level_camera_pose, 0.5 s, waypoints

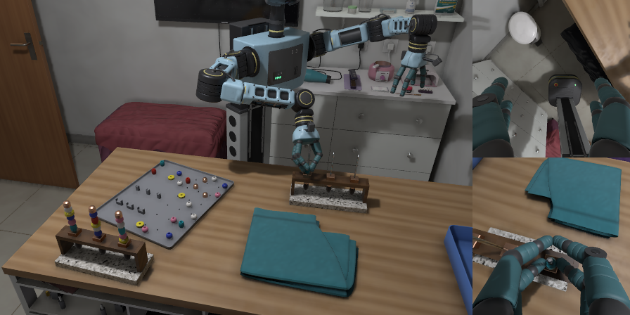R 230 676 1054, 6 76 -65, -100 0 -9, 0, tips 19 -5 130, 19 8 130, -19 14 131, -19 -15 131. L 623 518 1343, 0 100 0, -78 0 -62, 112, tips 19 66 131, 19 -66 131, -19 -66 131, -19 66 131. Base. Camera 1657, 0 52 86, 100 0 0
R558669513506576435400500491000t500500500i500500500m500500500r500500500 L656629586500600500422500438112t500500500i500500500m500500500r500500500 B500500500

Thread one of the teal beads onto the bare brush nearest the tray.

R558669513506576435400500490028t500482501i500514501m500508500r500494500
